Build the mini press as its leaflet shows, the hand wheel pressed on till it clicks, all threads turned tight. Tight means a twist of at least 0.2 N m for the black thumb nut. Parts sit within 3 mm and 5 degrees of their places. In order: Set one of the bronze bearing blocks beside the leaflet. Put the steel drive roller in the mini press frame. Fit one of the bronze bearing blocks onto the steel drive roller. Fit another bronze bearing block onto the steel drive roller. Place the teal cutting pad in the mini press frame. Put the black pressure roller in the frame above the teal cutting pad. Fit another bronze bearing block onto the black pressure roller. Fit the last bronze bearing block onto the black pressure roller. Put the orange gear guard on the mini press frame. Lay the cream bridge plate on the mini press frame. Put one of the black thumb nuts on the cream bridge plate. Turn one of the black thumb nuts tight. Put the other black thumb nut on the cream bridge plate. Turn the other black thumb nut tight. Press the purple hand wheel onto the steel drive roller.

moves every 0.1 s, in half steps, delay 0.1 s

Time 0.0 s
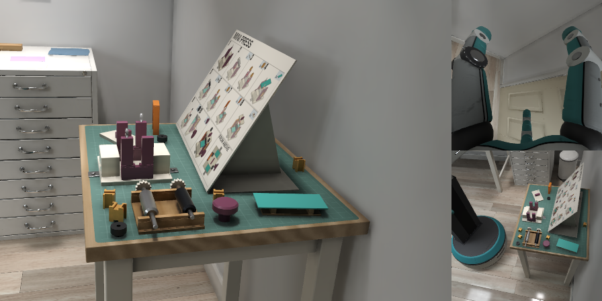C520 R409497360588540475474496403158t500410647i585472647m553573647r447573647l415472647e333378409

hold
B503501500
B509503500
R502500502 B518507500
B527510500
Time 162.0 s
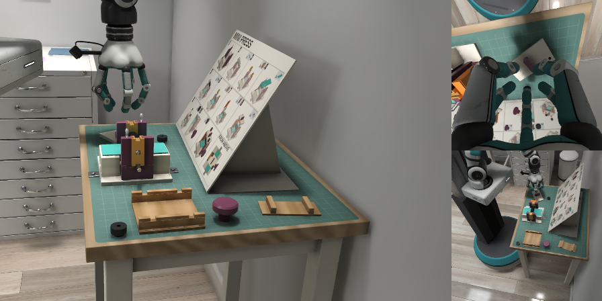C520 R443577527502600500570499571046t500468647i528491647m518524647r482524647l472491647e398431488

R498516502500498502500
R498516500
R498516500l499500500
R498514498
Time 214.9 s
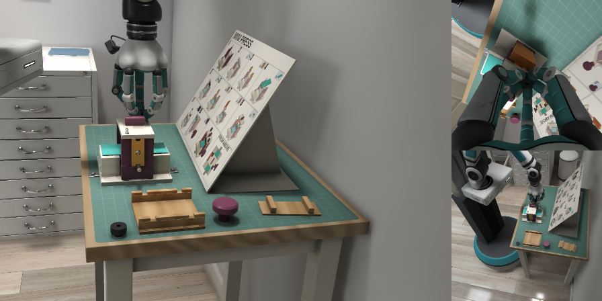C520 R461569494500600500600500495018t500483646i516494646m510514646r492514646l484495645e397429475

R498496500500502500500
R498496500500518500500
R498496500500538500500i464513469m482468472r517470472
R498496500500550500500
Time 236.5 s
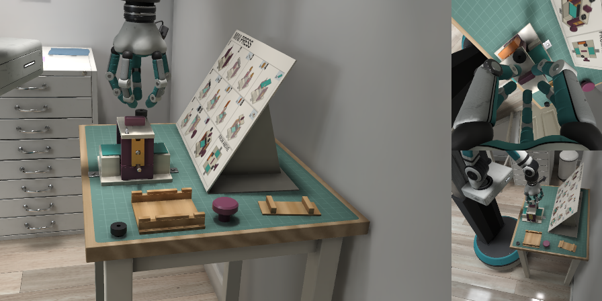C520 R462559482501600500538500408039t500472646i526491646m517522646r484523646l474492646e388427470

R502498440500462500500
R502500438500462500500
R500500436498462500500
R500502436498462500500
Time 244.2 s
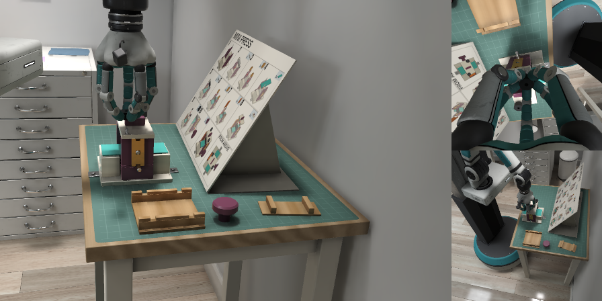C520 R459563469501600500430501571020t500482646i516495646m510514646r489515646l483494646e389427468

R498504498
R498500498
hold
hold
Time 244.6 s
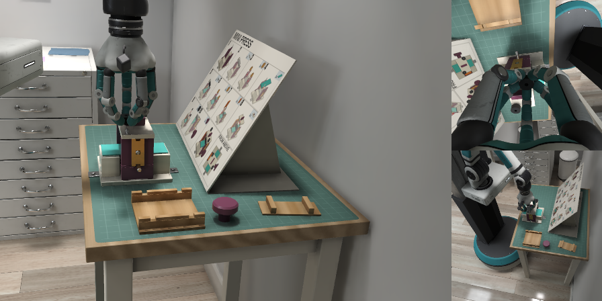C520 R458565469500600500428501570020t500482646i516495646m510514646r489515646l483494646e390427468

hold
R500498498
R500498496
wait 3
R498502498
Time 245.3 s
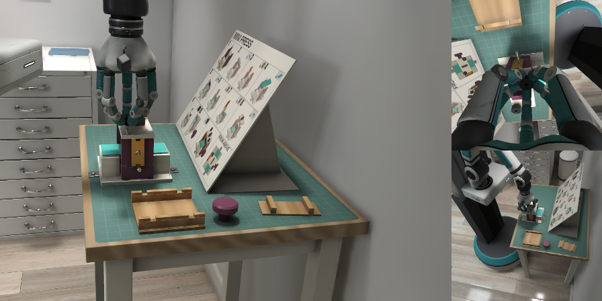C520 R459565468501600500428501570020t500482646i516495646m510514646r489515646l483494646e390427468

R500506498
R500508498502498502500
R500508498502486502500
R498506498500472500500
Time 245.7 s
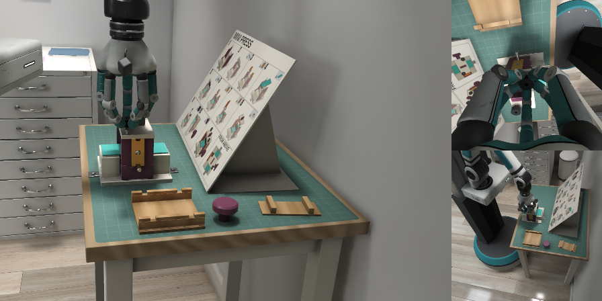C520 R459566468499600500425499566020t500482646i516495646m510514646r489515646l483494646e392427468

R498504498500464498500i488504494m493486492r507486492l516506491
R498504498500462500500
R498506498500464500500
R498506498500464500500
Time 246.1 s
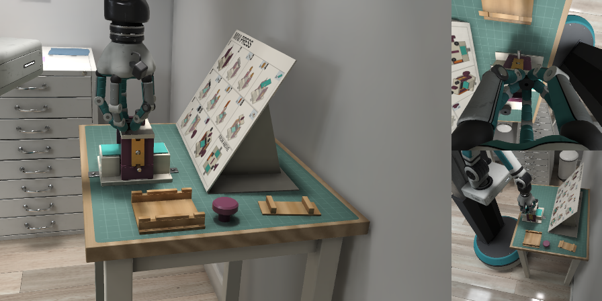C520 R459567468500600500410500544020t500482646i516494646m510514646r489515646l483495646e393427468

R498506498500464500500
R500504498500466500500
R500502498500478500500
hold
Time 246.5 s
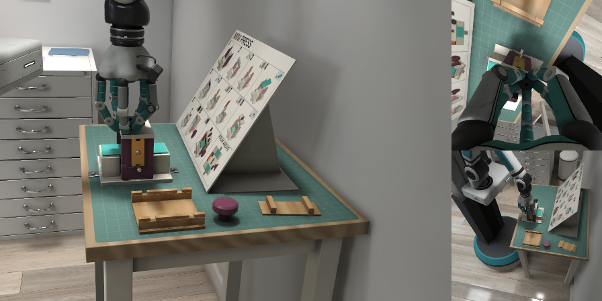C520 R459568468500600500402500522020t500482646i516495646m510514646r489515646l483494647e394428468

hold
R498502496500544498500t500512493i486505491m491484490r509484490l518507488
R498502496500588500500t500514492i483506489m489482488r510482488l521508486
R500502498500604500500i483507489l522507486
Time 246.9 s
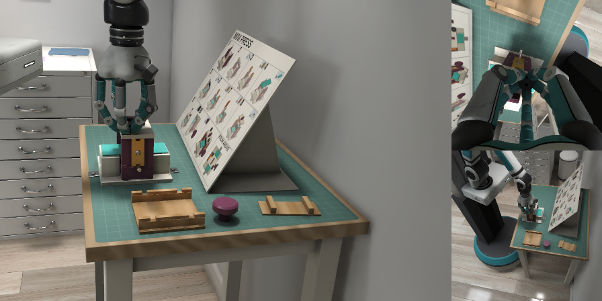C520 R459568468500600500414500550019t500482646i515494646m510514646r489515646l483495646e394428468

R500502498500606500500r510481488
R500500496500606500500
R500500496500606500500
R500500496500606500500
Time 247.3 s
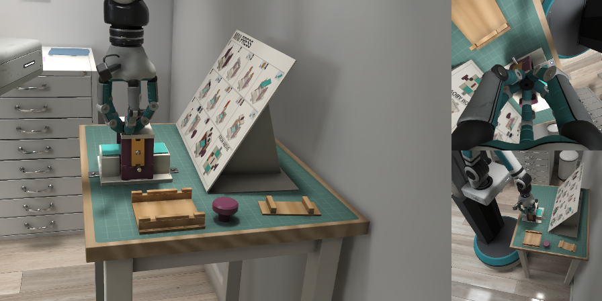C520 R459568469500600500474500596019t500483646i515494646m510514646r490515646l483495646e394428468

R500500496500606500500
R500500496500606500500
R500500496500606500500
R500500496500608500500
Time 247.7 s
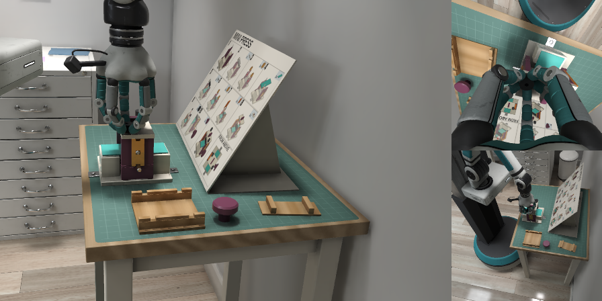C520 R459568469500600500549500587019t500483646i516494646m510514646r490515646l483495646e394428468

R500500496500608500500
R500500496500606500500i483508489m487483487r508480488l521505486
R500500496500606500500
R500500496500606500500
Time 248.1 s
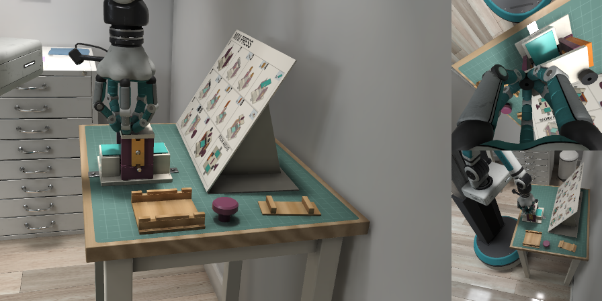C520 R459569469500600500596500527019t500482646i516494646m510514646r490515646l484495646e394428468

R500500496500606500500
R500500494500606500500
R498500494500606500500
R498500496500606500500
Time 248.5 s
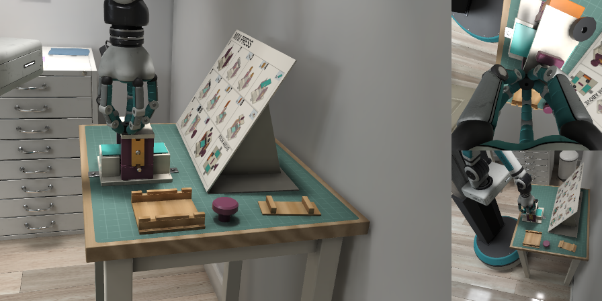C520 R459569469500600500587500451019t500482646i516494646m510514646r489514646l484494646e394428468

R498500496500606500500
R498500496500608500500
R498500496500608500500
R498500496500606500500
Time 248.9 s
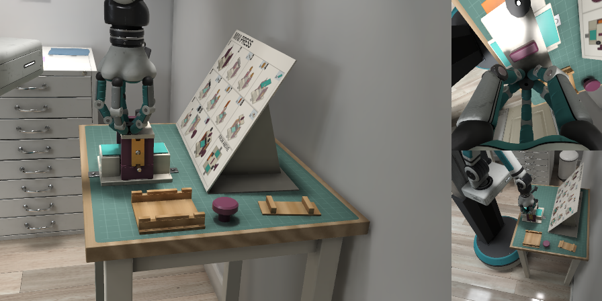C520 R459569469500600500527500404019t500482646i516494646m510513646r489514646l483494646e394428468

R498500496500606500500
R498500496500606500500i484509490m489484489r509482489l521507487
R498500496500606500500
R498500496500606500500
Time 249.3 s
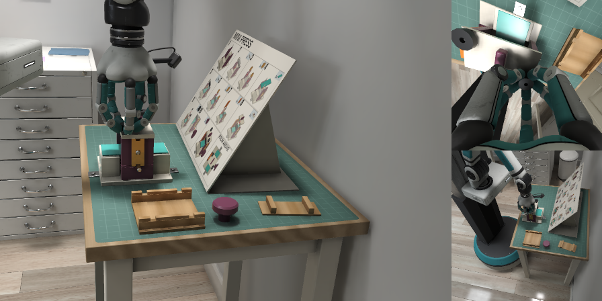C520 R459569468500600500452500413019t500482646i516494646m509513646r489514646l483494646e394428468

R498500498500606500500
R498500498500606500500
R498500498500600500500
R498500498500562500500
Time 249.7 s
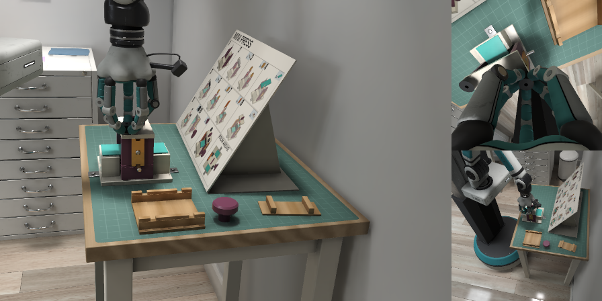C520 R459569468500600500404500471019t500482646i516494646m509514646r489514646l483494646e394428468

R498500498500522500500
hold
hold
R498498498500498500500t499511495i488506493m492487492r507486492l517506491
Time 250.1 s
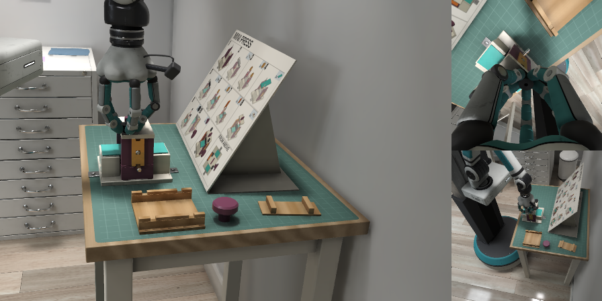C520 R459569468500600500402500481019t500482646i516494646m509514646r489514646l483494646e394428468

R498496500500494500500t500504498i496502498m497495498r503495498l506502497
R498496500500490500500t500499500i501500500m500501500r500501500l499500500
R498496498500478500500
R498496498500446500500t500500499m500500499r499501499
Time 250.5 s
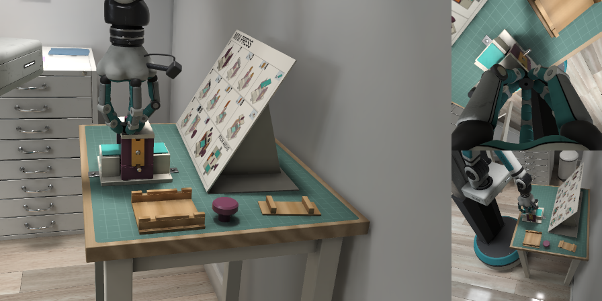C520 R459568468500600500404500472023t500480647i518494646m510516647r488516647l481493647e394428468

R498498500500412500500t500500499i500500499m501500499l500500499
R498498500500398500500t500498499i502499499m502502499r498502499l498500499
R498498498502396500500i502498499m502501499r498502500l497500499
R500498498502394500500i502498500
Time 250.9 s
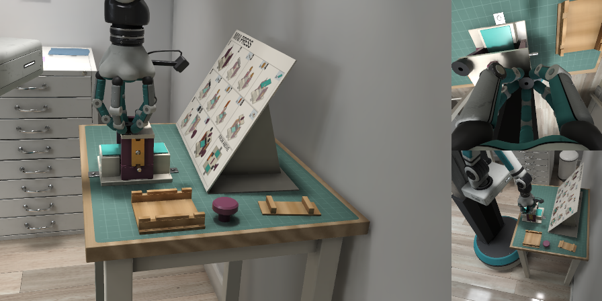C520 R459568469500600500446500416026t500478646i520494646m511517646r487517646l480493646e393428468

R500498498500394498500l499500500
R498500500500396498500m501502501r500501501
R498500500500396500500t500500501i502500501m502502501l499500501
R498498498500394500500t500499501
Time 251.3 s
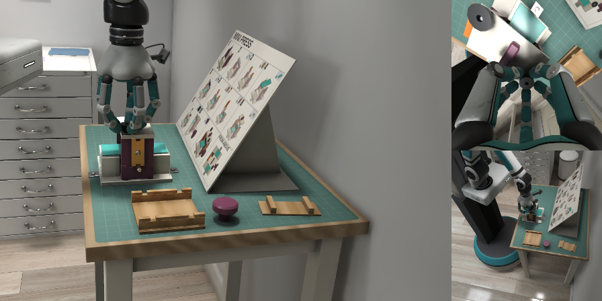C520 R459568469500600500521500402029t500477646i521492646m512518646r486518647l478493646e393427468

R500498498500394500500r500501500
R498498498500396500500
R498500498500396500500
R498500498500396500500
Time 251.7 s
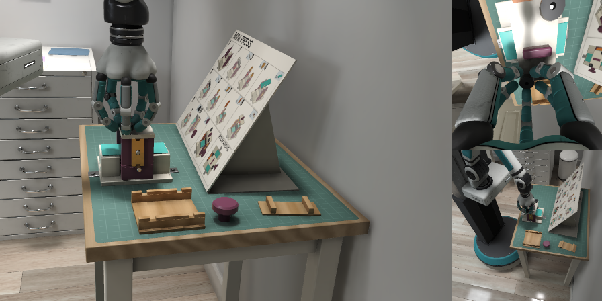C520 R459568469500600500584500446031t500477647i522493647m514519646r486519647l478493647e393427468

R500498498500394500500
R500498498500394500500
R498498498500396500500
R498500500500396500500
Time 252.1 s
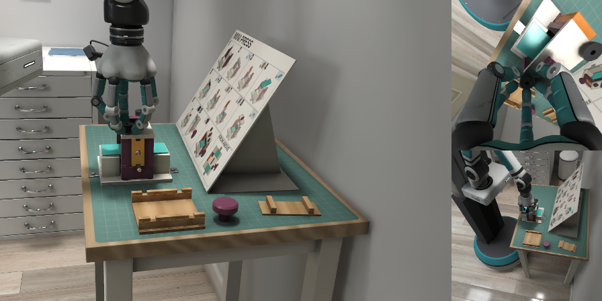C520 R459568468500600500597500522031t500477647i522493647m514519647r486519647l478493647e393427468

R498500500500394500500
R498498498500394500500
R498498498500396500500
R500498498500396500500
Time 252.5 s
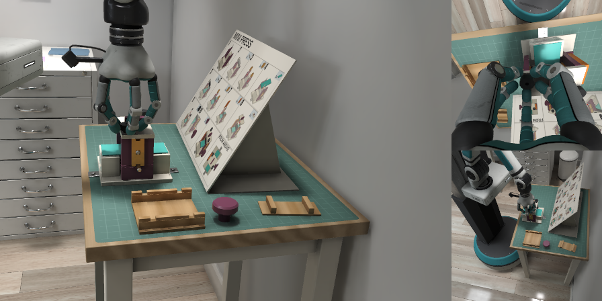C520 R459568469500600500553500585031t500477647i522493647m514519647r486519647l478493647e393427468

R500500498500394500500
R498500498500394500500
R498498498500396500500
R498498500500396500500
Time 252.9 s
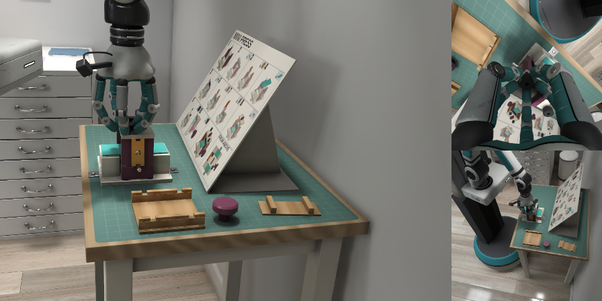C520 R459568468500600500476500597031t500477647i522493647m514519647r486519647l478493647e394428468

R498498500500396500500
R498500498500394500500
R498500498500394498500
R498498498502396498500
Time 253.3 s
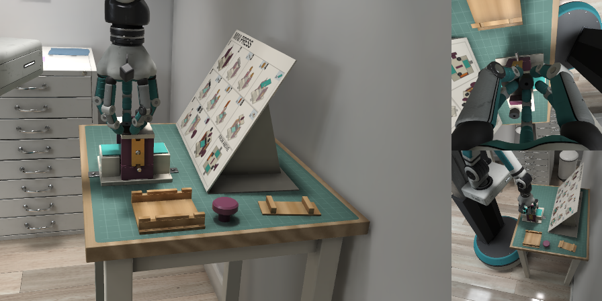C520 R459568469500600500414500551031t500477647i522493647m514519647r486519647l478493647e393428468

R498498498502424500500
R500498498500464500500
hold
hold
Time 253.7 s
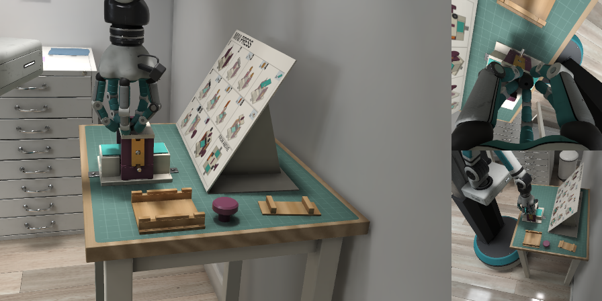C520 R459568469500600500402500518031t500477647i522493647m514519647r486519647l478493647e393428468

R498500498500502500500
R498500498500504500500t500504500i496501500m498497500r502497500l504501500
R498500500500506500500t500505500i495502500m497496500r503496500l505502500
R498500500500510500500t500505500r503496500l505502500
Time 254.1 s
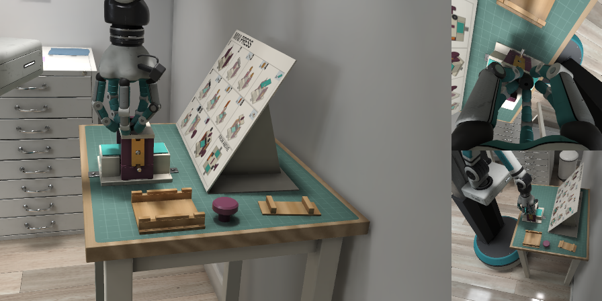C520 R459568469500600500402500521026t500480647i520493647m512517647r487517647l480493647e394428468

R498500498500522500500t500505500i495502500m497496500r503496500l505502500
R498498498500554500500t500500499i495502500m500499500r503496500l501500500
R498500498500586500500t500504498i495502497m497496497r503495497l506501497
R498500498500602500500t500510494i488504492m492489492r508489492l513504492
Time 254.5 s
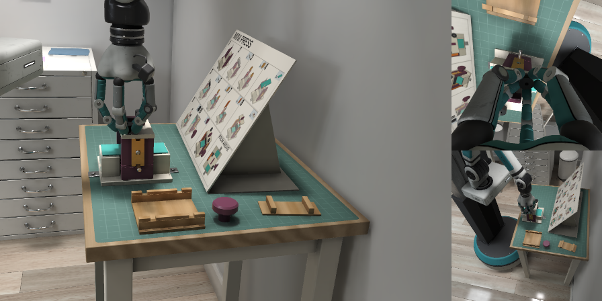C520 R459568469500600500417500556023t500480647i517494648m512516647r489515648l482494647e394428468

R498500498500606500500t500515492i481507487m487484488r512483487l520506487
R498498498500606500500t500516492i480507487m487483488r512482487l521506487
R498498498500606500500t500515492i481507488
R498498498500604500500l520505488
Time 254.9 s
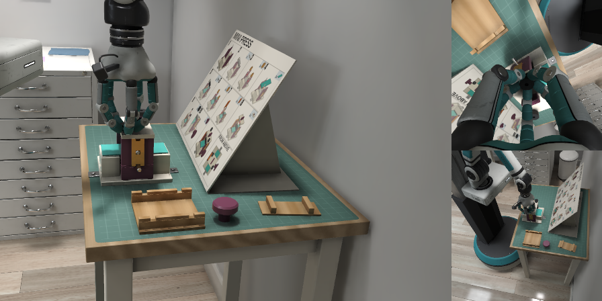C520 R459569469500600500482500598020t500483646i515494646m510514646r491515646l483495646e394428468

R500496498500604500500i482508488r510481487
R500496498500606500500t500514492l520504488
R500498498500606500500
R500496498500606500500
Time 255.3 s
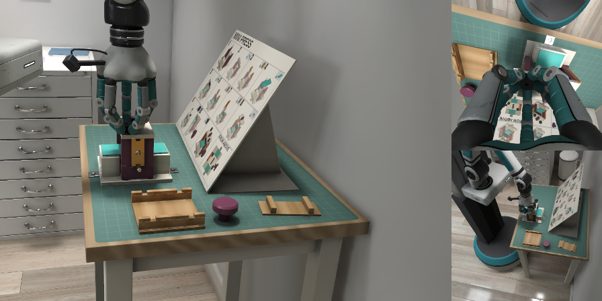C520 R459569469500600500557500582020t500482646i516494646m510514646r490515646l483495646e394428468

R500496498500606500500
R500496498500604500500
R498496498500604500500
R498496496500606498500
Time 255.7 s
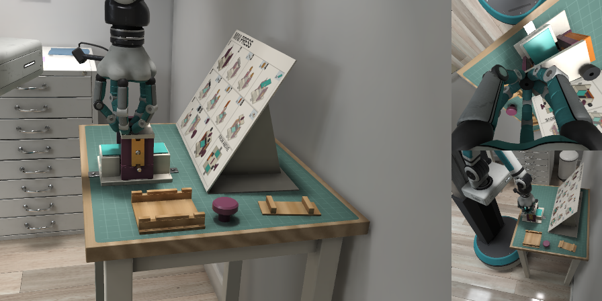C520 R459569469499600500599501517020t500482646i516494646m510514646r490515646l483495646e394428468

R498496496500606498500
R498496496500606500500r509481487
R498496496500606500500
R498496496500604500500
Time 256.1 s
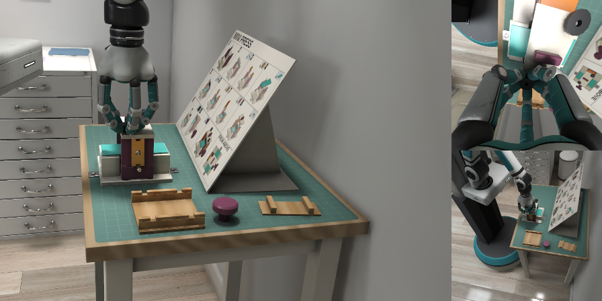C520 R459569469500600500581500441019t500482646i516494646m510514646r490515646l484494646e394428468

R498496498500604500500
R498496498500606500500
R498496498500606500500
R498496498500606500500
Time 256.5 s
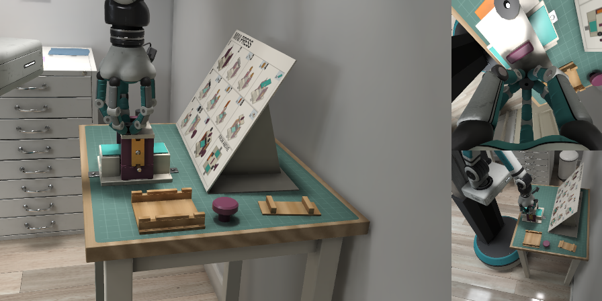C520 R459569469500600500515500401019t500482646i516494646m510514646r490514646l483494646e394428468

R498496496500606500500
R498496498500604500500
R498496498500604500500
R498496498500606500500
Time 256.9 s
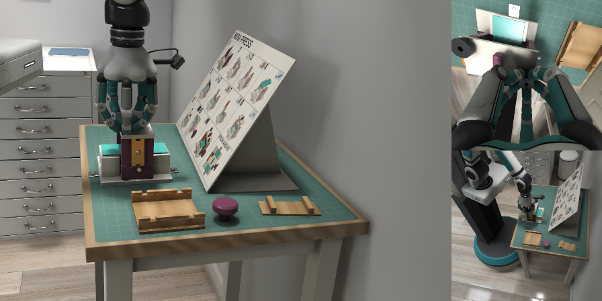C520 R459569469500600500441500419019t500482646i516494646m510514646r490514646l483494646e394428468

R498496498500606500500i482508488m490484489r509481488l519506488
R498496498500604500500
R498496498500578500500
R498496498500536500500
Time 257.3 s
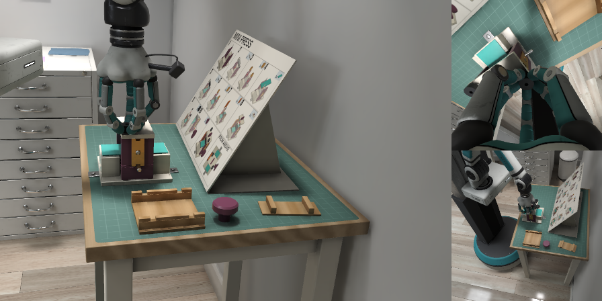C520 R459569469500600500402500478020t500482646i516495646m510514646r489514646l483494646e394428468

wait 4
R498494498
hold
R496494498
hold
